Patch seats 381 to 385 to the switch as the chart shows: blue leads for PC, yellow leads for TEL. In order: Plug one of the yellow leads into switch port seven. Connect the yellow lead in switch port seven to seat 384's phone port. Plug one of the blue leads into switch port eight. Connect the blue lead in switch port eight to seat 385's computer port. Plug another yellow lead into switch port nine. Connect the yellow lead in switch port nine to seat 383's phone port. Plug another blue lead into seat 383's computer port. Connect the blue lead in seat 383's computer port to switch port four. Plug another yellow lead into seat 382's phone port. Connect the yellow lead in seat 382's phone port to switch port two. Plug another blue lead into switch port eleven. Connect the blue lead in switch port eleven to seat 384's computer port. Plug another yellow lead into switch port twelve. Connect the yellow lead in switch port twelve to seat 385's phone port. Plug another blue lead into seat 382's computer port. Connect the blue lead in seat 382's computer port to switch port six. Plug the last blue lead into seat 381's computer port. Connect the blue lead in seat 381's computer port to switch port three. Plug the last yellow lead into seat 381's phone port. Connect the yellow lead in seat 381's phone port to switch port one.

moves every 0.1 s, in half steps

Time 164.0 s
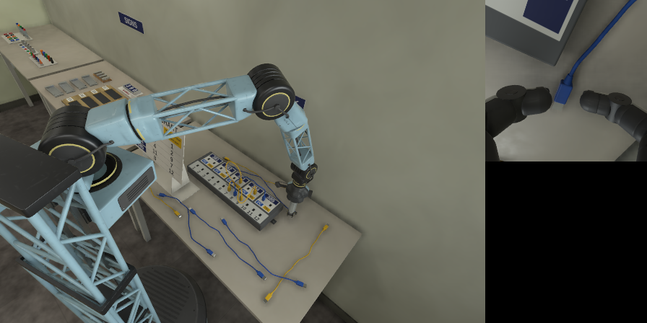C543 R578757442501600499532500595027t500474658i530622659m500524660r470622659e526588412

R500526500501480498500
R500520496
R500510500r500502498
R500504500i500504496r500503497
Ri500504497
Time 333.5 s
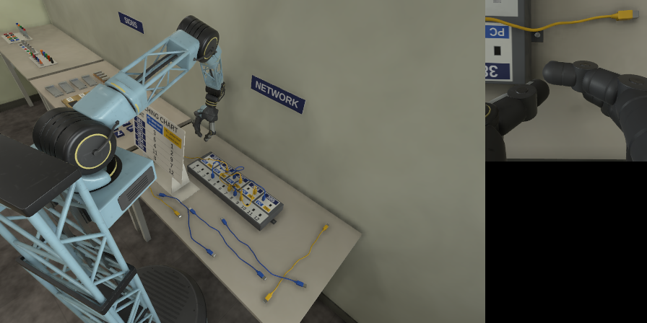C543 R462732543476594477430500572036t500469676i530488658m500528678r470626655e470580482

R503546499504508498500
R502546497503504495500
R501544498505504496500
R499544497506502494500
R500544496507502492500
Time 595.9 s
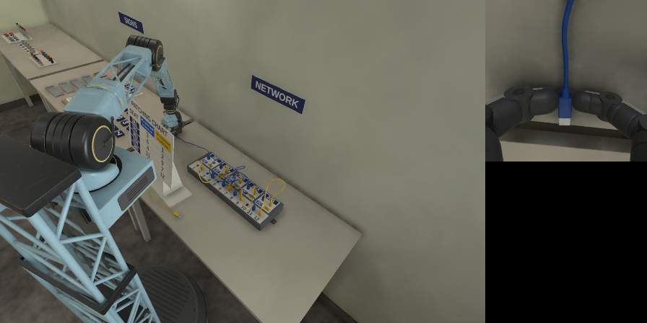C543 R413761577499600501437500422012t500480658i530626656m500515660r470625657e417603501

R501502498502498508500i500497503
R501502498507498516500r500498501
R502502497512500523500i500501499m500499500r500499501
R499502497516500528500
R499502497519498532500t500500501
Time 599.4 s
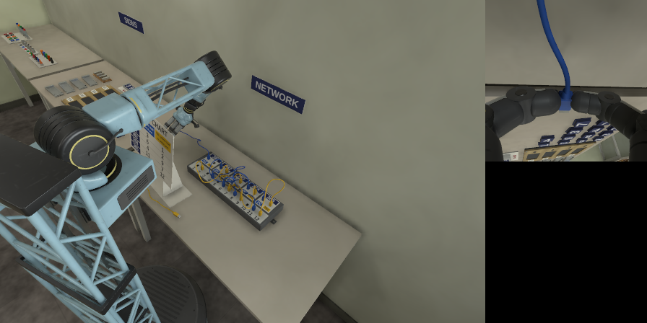C543 R421741566454589506451480415008t500483656i530603673m500514659r470601674e481604478

R560430438467484474500e467406513
R557434434468484472500e459410515
R557444427468486467500e451414516
R554452420467488465500e443420518
R554460416468488460500e439430518
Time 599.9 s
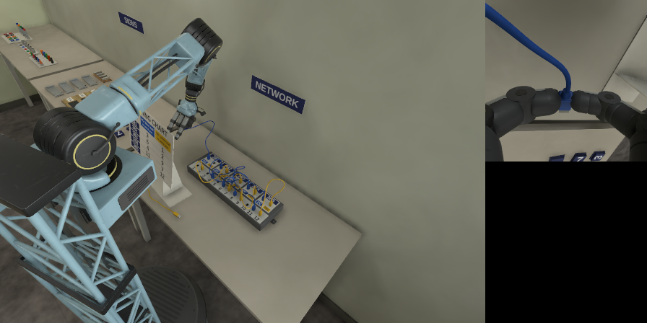C543 R437726547479595477455470416008t500483656i530603673m500514659r470601674e471580481

R554468411470488460500e432434518
R555474409473488459500e421438521
R556478408474490457500
R555482409477490456500
R558482409480490456500
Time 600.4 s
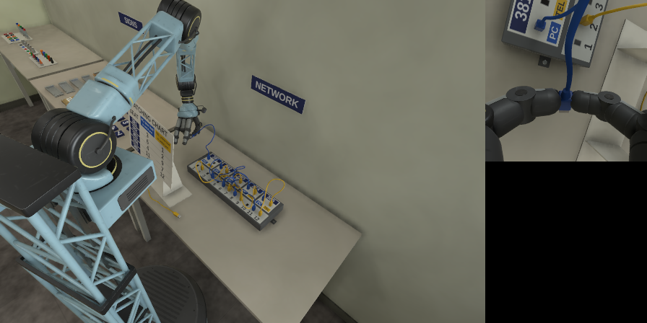C543 R453719523516588456451469418008t500483656i530603673m500514659r470601674e454566485

R560478410482490455500
R561474411485492454500
R559474414488498453500
R556484417490506450500
R547502419494514448500
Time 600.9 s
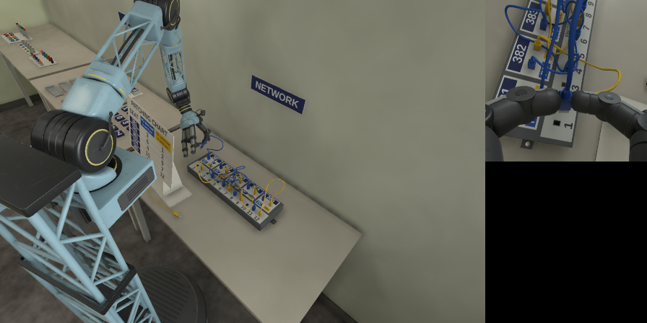C543 R469714500549570448443481420008t500483656i530603673m500514659r470601674e437560488

R532538429498522452500
R517570443501526459500
R507594465502518473500
R502602485500506488500
R500590496t500515492i500505497m500475485
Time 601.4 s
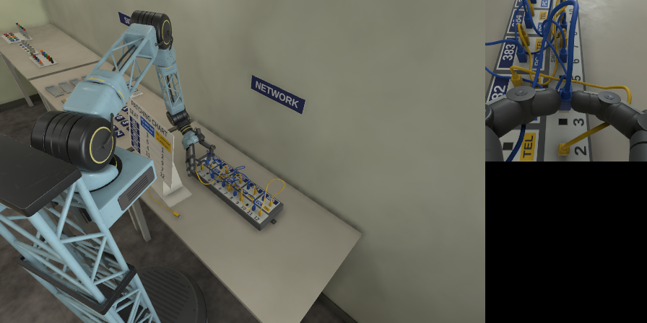C543 R474731488559553439428500430008t500483656i530603673m500514659r470601674e428583498

R501568498
R500536500
R500512500
R500500500
R501500498
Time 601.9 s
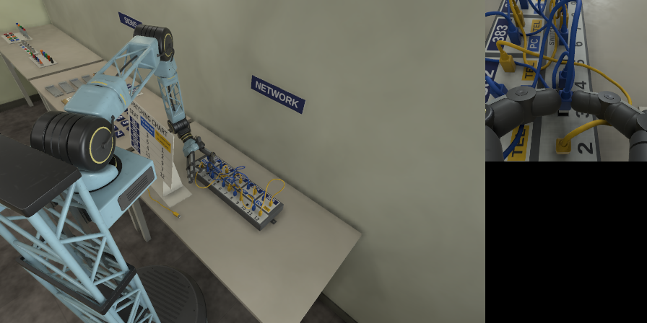C543 R474741488559553439429500430008t500483656i530607671m500514659r470601674e428592499

hold
hold
hold
R500500500
hold
hold
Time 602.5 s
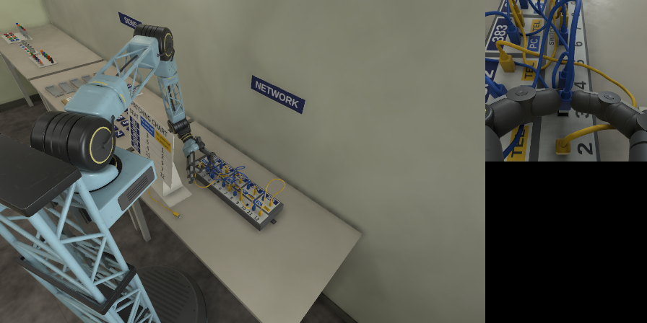C543 R474741487559553439429499430008t500483656i530607671m500514659r470601674e428592499

R497500505498502496500
R493502508494502494500
R494506506494500494500
R500508500
R504508498
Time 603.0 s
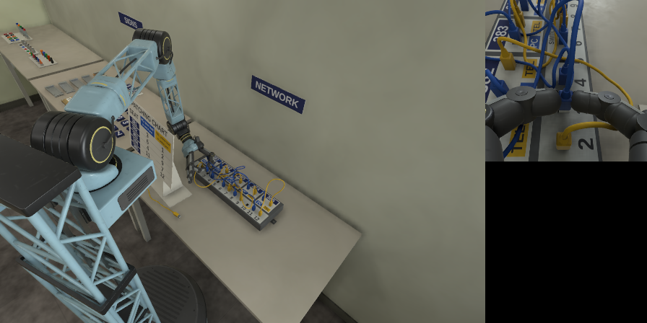C543 R473742488560550438428500430008t500483656i530607671m500514659r470601674e426596500

R504508498
R501510498
R500508500
R500506500
hold
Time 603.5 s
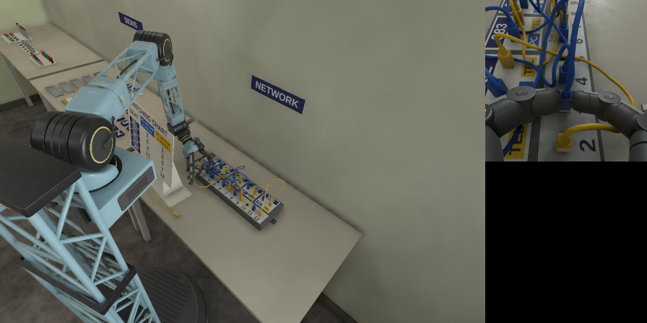C543 R473743488560550438428500430008t500483656i530607671m500514659r470601674e426597500

hold
hold
R500504500
R500508500
R500510500
R501510498
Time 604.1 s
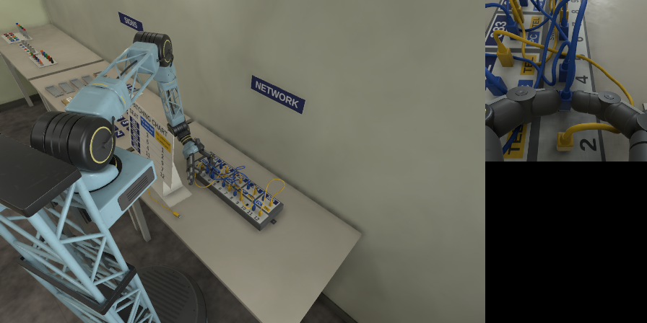C543 R473744488560550438428500430008t500483656i530607671m500514659r470601674e426598500

hold
hold
hold
R500508500
R500510500
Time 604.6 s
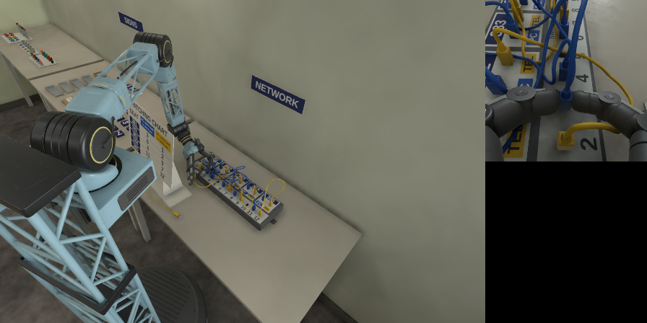C543 R473745488560550438428500430008t500483656i530607671m500514659r470601674e426599500

hold
R501506498
hold
hold
Rt500513493i500503498m500477486r500502499
Rt500506497i500509493m500488493r500511493
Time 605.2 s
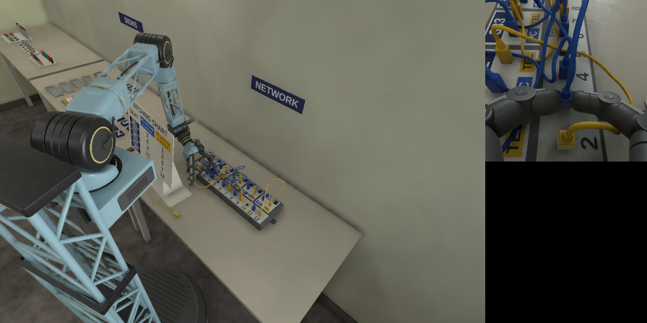C543 R473746488560550438428500430008t500483656i530608670m500514659r470602674e426599500

Rt500498500i500515488m500501499r500514491
Rt500496502i500514489m500506501r500520485
Rt500495502i500513490m500506501r500516487
Rm500505501
Rt500497501i500505495m500502500r500505496
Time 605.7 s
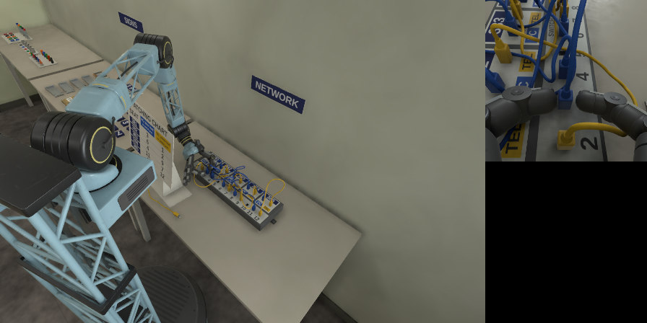C543 R473746488560550438428500430019t500478658i530623659m500520660r470624657e426600500

Rt500497501
Rm500499500
hold
R501492498t500499500
R503478499499500502500
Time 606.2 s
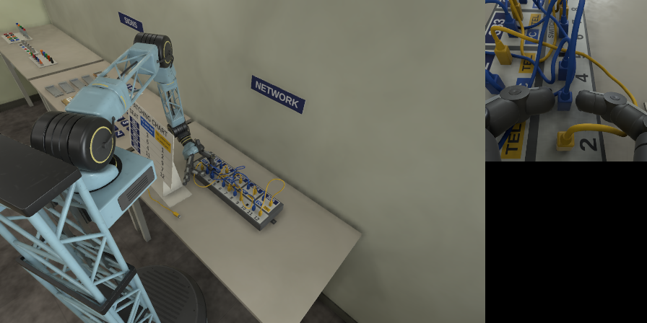C543 R473745488560550438428500430020t500477658i530625656m500520660r470625657e426599500

R504470498t500501500
R507472495502502501500
R506480494t500501500
hold
R501498498
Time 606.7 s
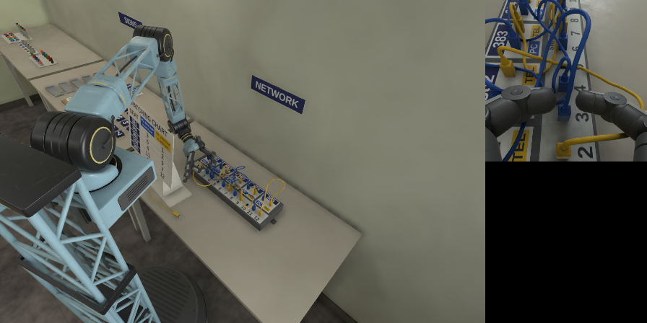C543 R474740487560551438428500431018t500478658i530625656m500520660r470625657e427593499

hold
hold
Rt500503500m500497500
Rt500505500m500495500
Rm500495500
Rt500504500m500495500
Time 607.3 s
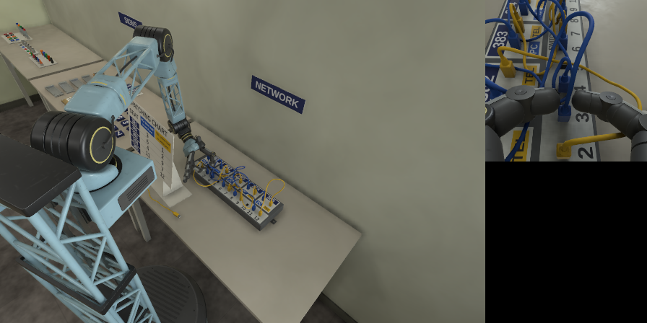C543 R474740487560551438428500431010t500482658i530625656m500515660r470625657e427593499

Rt500504500m500495500
Rm500495500
Rt500504500m500495500
Rt500504500m500495500
Rt500505500m500495500
